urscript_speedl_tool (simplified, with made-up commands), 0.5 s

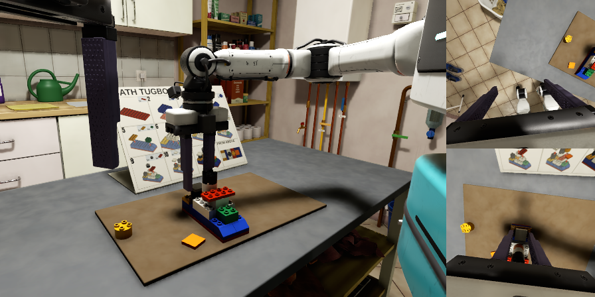R -50 243 603, 0 100 0, 81 0 58, 40. L -135 83 205, 0 100 0, 32 0 95, 128. Base. Camera 318, 1 26 97, 100 -3 0

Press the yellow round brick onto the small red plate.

right: speedl(in_tool([-0.008, -0.106, -0.031, 0.00, 0.00, -0.18]), a=5)
right: rq_move(176)
left: speedl(in_tool([0.000, 0.000, 0.000, 0.00, 0.00, 0.00]), a=5)
left: rq_move(0)
set_base([0.000, 0.000, 0.000])
